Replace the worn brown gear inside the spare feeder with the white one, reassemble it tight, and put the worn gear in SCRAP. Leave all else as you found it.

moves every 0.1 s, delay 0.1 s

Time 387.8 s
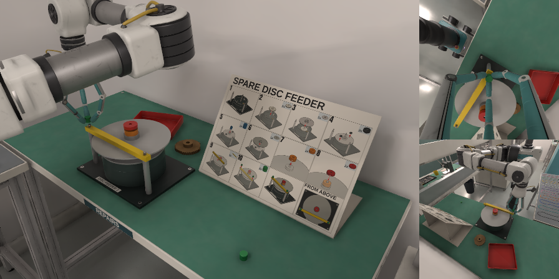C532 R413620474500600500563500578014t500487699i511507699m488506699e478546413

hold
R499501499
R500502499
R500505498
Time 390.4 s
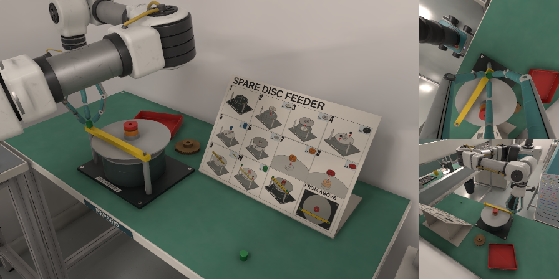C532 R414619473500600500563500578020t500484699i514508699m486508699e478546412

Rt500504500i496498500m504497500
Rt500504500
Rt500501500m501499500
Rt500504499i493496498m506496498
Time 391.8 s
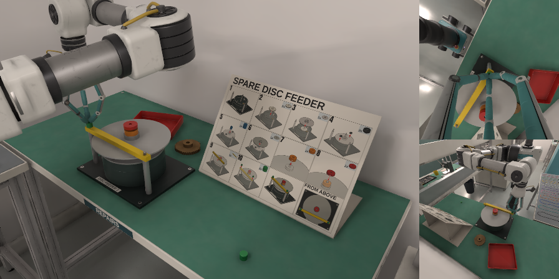C532 R414620473500600500563500578001t500493699i505503699m494503699e478547412

Rm497502502
Rt500497502i504502502
Rt500498501i502501501m498501501
R499508500t500503500i496497499m504497499
R499504500t500507497i491494496m509494496
R499501500t500506498i492495497m508495497e501498497
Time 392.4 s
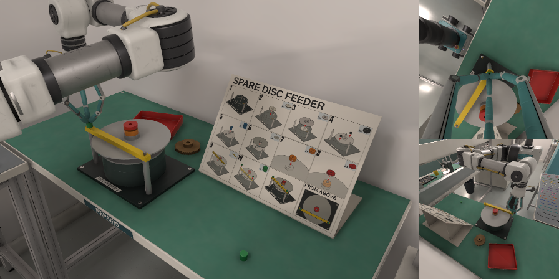C532 R414620473500600500563500578000t500493698i505503698m494504698e478547412

R499499501t500505499i493496498m507496498e501496498
R499497500t500503499i495497498m505498498
Rt500497500i502501500m498501500
Rt500490501i509505501m491505501
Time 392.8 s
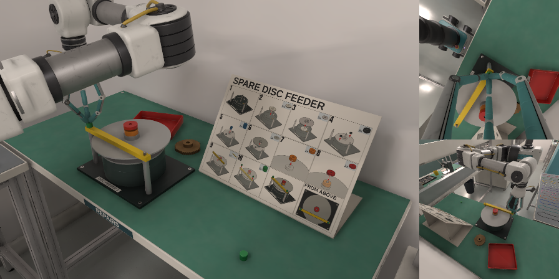C532 R414620473500600500563500578000t500494698i505503698m495503698e478546412

Rt500488501i511507501m489507501
Rt500491501
hold
hold
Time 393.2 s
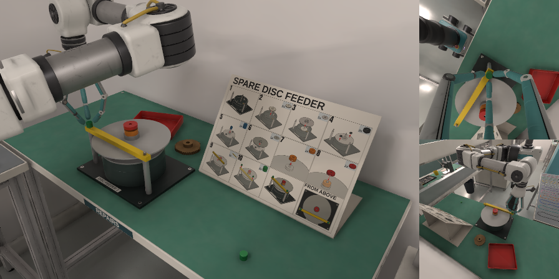C532 R414620473500600500563500578023t500482699i515509699m485509699e478546412

hold
R499502500
R499506500
R499509500
R498509500
R498506500
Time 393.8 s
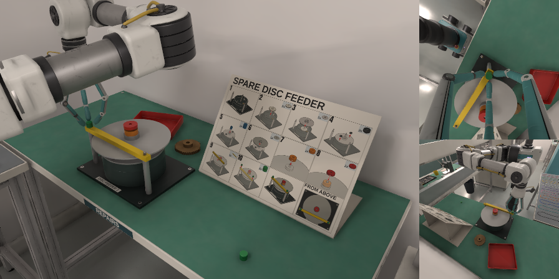C532 R414621473500600500563500578025t500481699i516510699m484510699e478547412

R498503499
hold
hold
Rt500505500i496498500m503498500
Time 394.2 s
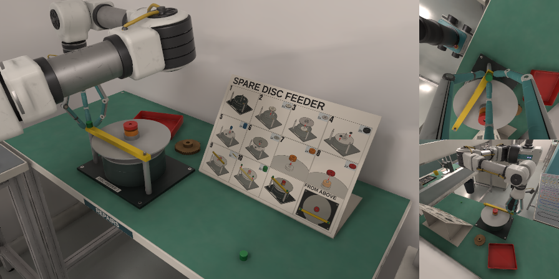C532 R414623473500600500562500578025t500481699i516510699m484510699e478547412

hold
Rt500505500i496498500m503498500
Rt500504500i496498500m503498500
Rt500499500i501500500m503498500
Rt500499500i501500500m503498501
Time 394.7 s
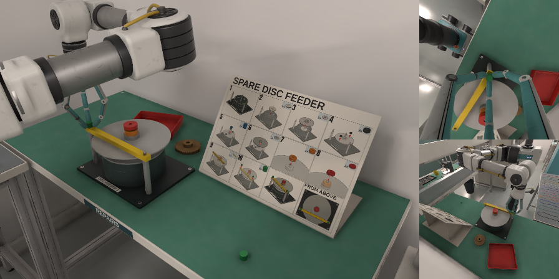C532 R414623473500600500563500578016t500486700i513508700m488507699e478547412

Rt500505498i495496498m504498499
Rm504498498
R498499500i494496498
R498498500m504498498
R499497500i495497498
R499496500
hold
R498496500
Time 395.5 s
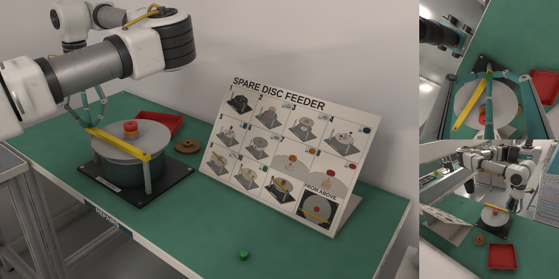C532 R414623473500600500563500578015t500486699i512507699m488507699e478547412

Rt500506499i493497498m505497498
hold
Rt500506498i493496498
Rm506496498
Ri493496497
hold
Rt500504499i495497498m504498498
R499498500t500502499i498499499m502499499
Rt500499500i501500500m499500500
Rt500499500i501501500m499501500
R499498500t500498500i502501500m498501500
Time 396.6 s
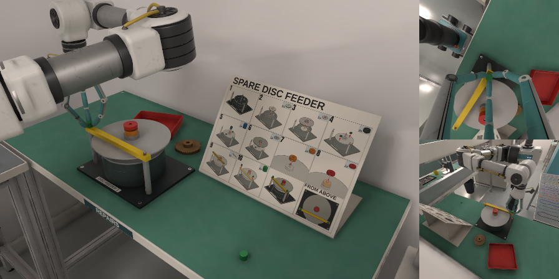C532 R414623473500600500563500578016t500486700i512508700m488507699e478547412

R499497500t500498500i502501500m498502500
R499494500t500495500i505503500m495503500
R499486499t500494500i505503500
R501477497500501500500i504502500m496502500
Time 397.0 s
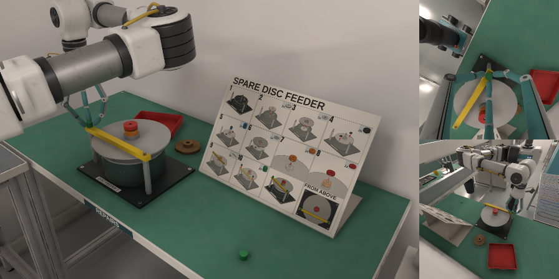C532 R414622473500600500563500578023t500482700i515509700m485509699e478547412

R509471490500502500500
R519471482500503500500
R533480470500504500500
R543491462500504500500
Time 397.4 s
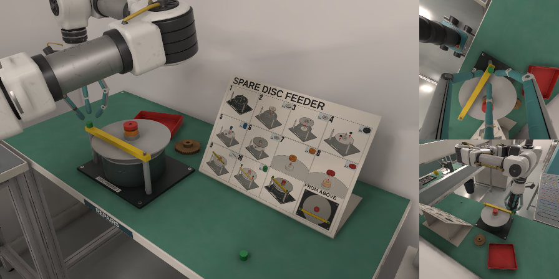C532 R417614471500600500564500577031t500478700i519511700m481511699e480543408

R549501456499504500500e531505440
R552506454499504500500e529508435
R552508454499505500500e526509431
R551508454499505500500e522512430
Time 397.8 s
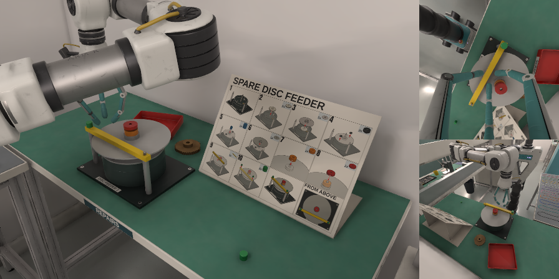C532 R433612457499600500568500574031t500478700i519511700m481511699e490544389

R551508454499504499500e518512428
R551508455499504499500e513511428
R551509455500504499500
R551510455500504500500
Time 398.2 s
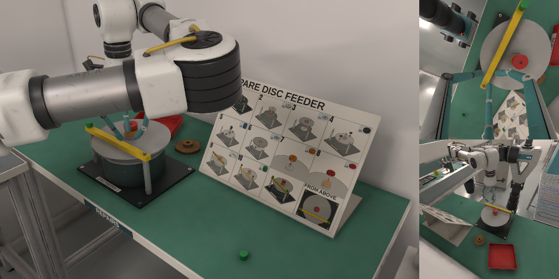C532 R451616442499600500571500570031t500478700i519511700m481511699e496547366

R551514455499504500500
R550519456499505500500
R549523457499505499500
R548525457500505499500
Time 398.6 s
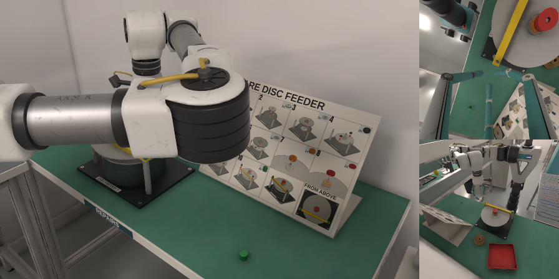C532 R466619428499600500574501567031t500478700i519511700m481511699e497552343

R547526457500504499500
R548526457500504499500
R548527458499504499500
R548527458499504499500
